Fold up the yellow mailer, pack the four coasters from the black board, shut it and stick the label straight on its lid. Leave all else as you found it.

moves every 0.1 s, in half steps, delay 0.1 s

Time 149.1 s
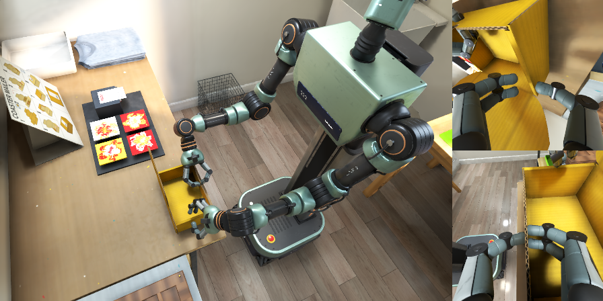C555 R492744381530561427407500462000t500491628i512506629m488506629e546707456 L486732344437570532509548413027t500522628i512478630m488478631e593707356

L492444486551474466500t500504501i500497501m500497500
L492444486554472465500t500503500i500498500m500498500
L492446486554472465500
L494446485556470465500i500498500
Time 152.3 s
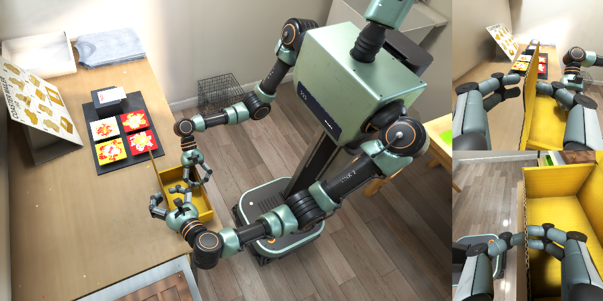C555 R492744381530561427407500462000t500491628i512506629m488506629e546707457 L467691346443526578582505557020t500520629i512483630m488483631e571689334

Lt500497499i500503499m500503499
Lt500498500i500501500m500501500
Lt500498499i500502499m500502499
Lt500499500i500500501m500499500
Lt500497501i500502501m500502501
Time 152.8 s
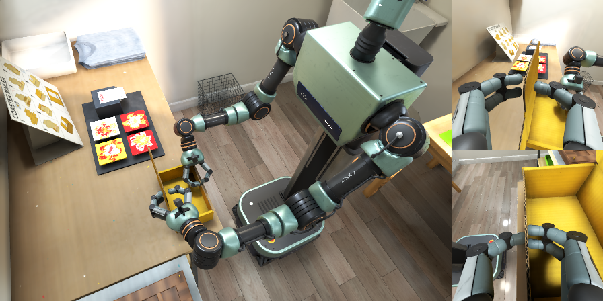C555 R492744381530561427407500462000t500491628i512506629m488506629e546707457 L467691346443526578582505557016t500517629i512485630m488485630e571689334

Lt500498500i500501500m500502500
Lt500498500i500502500m500502500
Lt500497499i500503499m500502499
Lt500498500i500503500m500503500
Lt500499499i500502499m500502499
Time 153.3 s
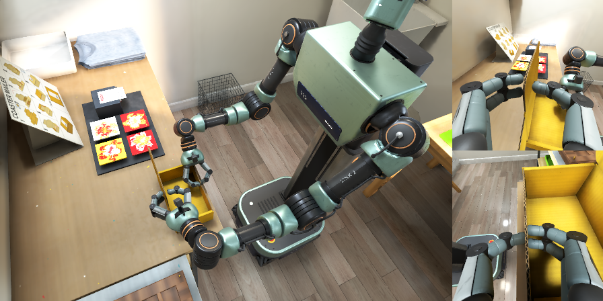C555 R492744381530561427407500462000t500491628i512506629m488506629e546707457 L467691346443526578582505557010t500514629i512487630m488487630e571689334

Lt500495497i500504498m500505498
Lt500499500i500501500m500501500
Lt500497499i500503499m500503499
Lt500501502i500499501m500499501
Lt500498499i500502499m500502499
Lt500497501i500503501m500503501
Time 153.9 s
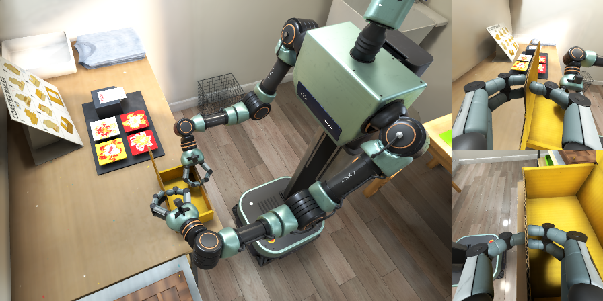C555 R492744381530561427407500462000t500491628i512506629m488506629e546707457 L467691346443526578582505557003t500511628i512491629m488491629e571689334

Lt500496501
Lt500502501i500501501m500503501
Lt500497498i500503498m500503498
Lt500491494i500507495m500507495
L499500502498502501500t500486490i500510493m500509493
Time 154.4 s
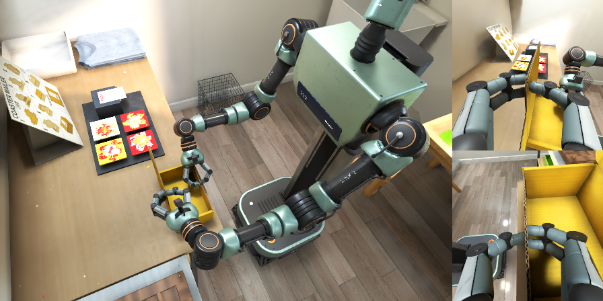C555 R492744381530561427407500462000t500491628i512506629m488506629e546707457 L467691346443526578582505557000t500510629i512492630m488493630e571689334

L496502501491504511500t500487491
L493502498483506522500t500486491i500511494m500511494
L491504496479506529500
L491508496476506532500t500487491
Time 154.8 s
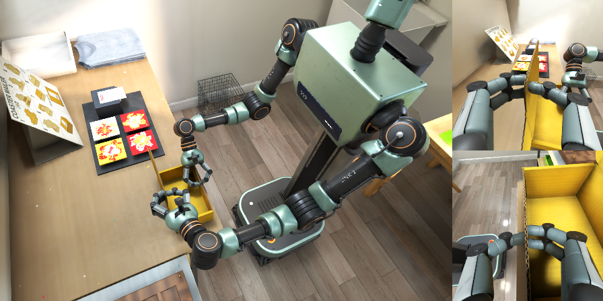C555 R492744381530561427407500462000t500491628i512506629m488506629e546707457 L466692346443526578582521553000t500509628i512492630m488493630e570688334

L491510496475506535500m500510494
L491512496473506535500
L491514496473506535500
L493516498472506533500i500514492
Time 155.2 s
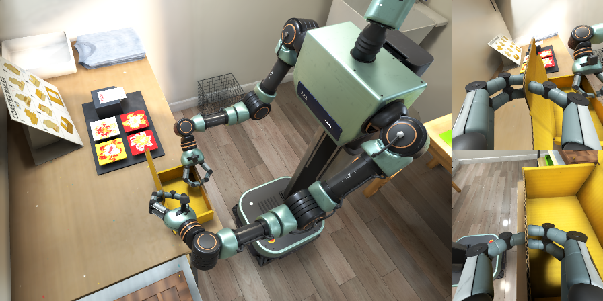C555 R492744381530561427407500462000t500491628i512506629m488506629e546707457 L465692345441525577577545544000t500509629i512491630m488494630e570688334

L493518498470508534500
L493518498472508533500
L491520496472508533500
L491522496472506533500
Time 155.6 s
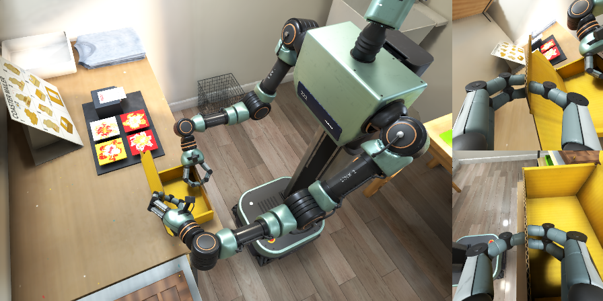C555 R492744381530561427407500462000t500491628i512506629m488506629e546707457 L463695344440525576564572527000t500509629i512491629m488495630e570688334

L491522496470506534500
L493522498470506534500t500486490i500512494m500508494
L498520501470506532500
L503520503472504531500
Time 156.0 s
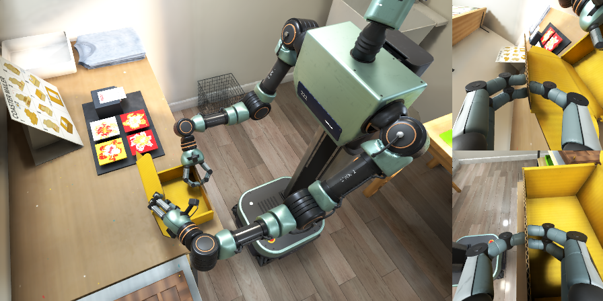C555 R492744381530561427407500462000t500491628i512506629m488506629e546707457 L462699344437525574546588509000t500509629i512491629m488495630e570689335

L506518505472504531500
L506518505472506531500
L505518503471508529500
L503520503471508527500
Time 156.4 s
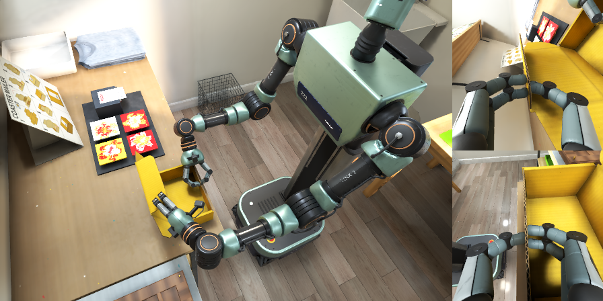C555 R492744381530561427407500462000t500491628i512506629m488506629e546707457 L463702344435525572528596493000t500509629i512491629m488494630e573692336

L502520501472506527500
L501518502472506527500
L501518502472508527500
L501516502474508524500t500485488i500512495m500509495
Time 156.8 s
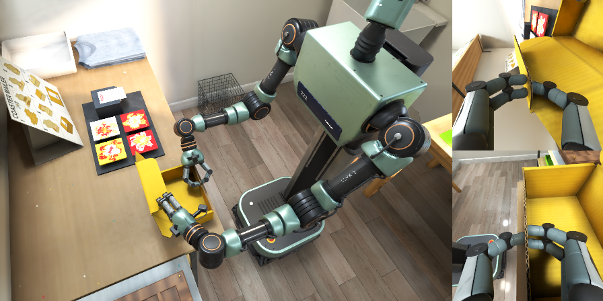C555 R492744381530561427407500462000t500491628i512506629m488506629e546707457 L464706345433525570506596471000t500510630i512491630m488494629e575693337

L498512501482506516500
L498506501492502507500
hold
L498500501
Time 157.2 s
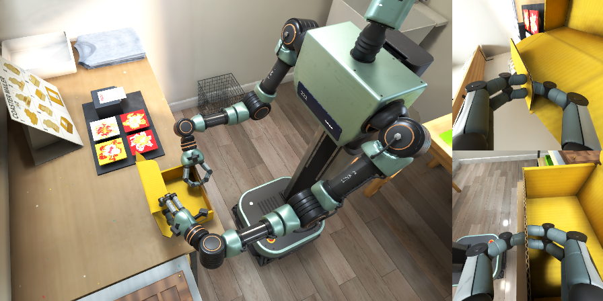C555 R492744381530561427407500462000t500491628i512506629m488506629e546707457 L464707345433525570498593465000t500510630i512491630m488493629e575694337

hold
L498500501499500498500t500488491i500509496m500507497
L499494502504498493500t500496497i500503499m500503499
L501488502509496489500t500501500i500499500m500499500
L503486503513494486500t500502500i500498500m500498500
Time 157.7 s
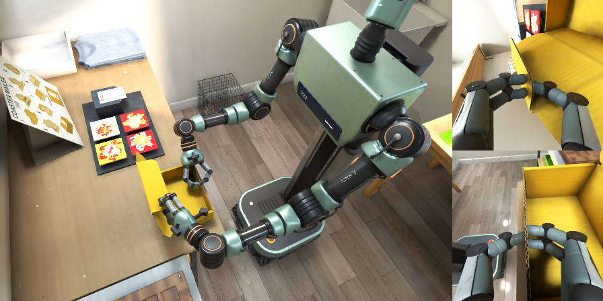C555 R492744381530561427407500462000t500491628i512506629m488506629e546707457 L465706345433525570504595469003t500511630i512490630m488493629e575694337

L503486503514494483500t500500499i500499500m500499500
L503488503514496483500t500501500i500499500m500498500
L503488503514498485500t500504500i500497500m500496500
L506490505514498485500t500509500i500492500m500491501
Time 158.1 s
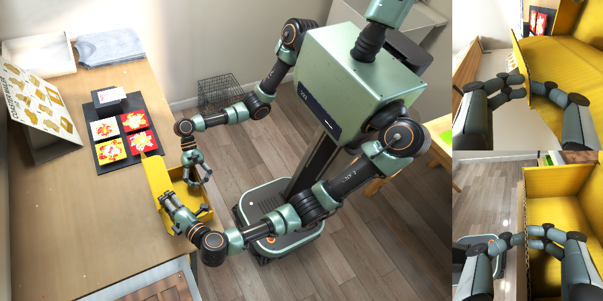C555 R492744381530561427407500462000t500491628i512506629m488506629e546707457 L466703345434526570514597478007t500512630i512487631m488491629e576694338

R503516503 L509488502514496483500t500504500i500496500m500495501
R503504503 L518482491517496480500t500508500i500491499m500491501
R499494502 L527474478519494478500t500503500i500496500m500496501
R485492498500502500500 L538466466517494474500t500507500i500494500m500492501
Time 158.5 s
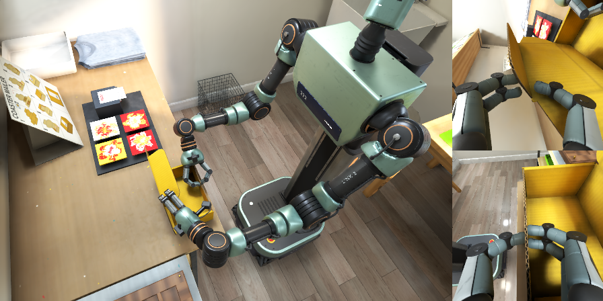C555 R491744381530562427407501462000t500491628i512506629m488506630e546707457 L469699342435527571530595492024t500521630i512478630m488481631e578695336

R470494496 L548460459517492472500t500502500i500499500m500496500
R465496494 L554454451514492471500t500506500i500496500m500493500
R462496492500502500500 L555456446511492472500
R462498492 L537470462507496481500i500497500
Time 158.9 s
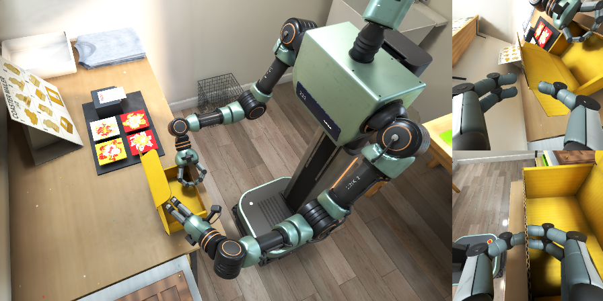C555 R484744379529561427407500463000t500491628i512506629m488506630e540705455 L479691333437533570547588501034t500526630i512475631m488475631e584695327

R465498496t500510493i500491495m500492495
R477498498t500503498i500497499m500497499
Rt500499500i500501500m500501500
Rt500498500i500502500m500502500
